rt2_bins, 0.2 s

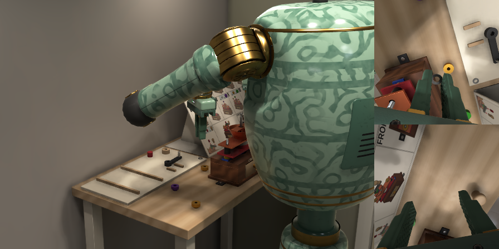R 539 -224 137, 0 -1 -100, -53 -85 1, 59. L 402 105 143, 1 0 -100, 99 -16 1, 14. Base. Camera -888 939 697, 81 -49 -32, -52 -85 0

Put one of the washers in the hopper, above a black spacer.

0 148 108 117 128 129 150 117 105 108 142 128 128 107 255 128 128 128
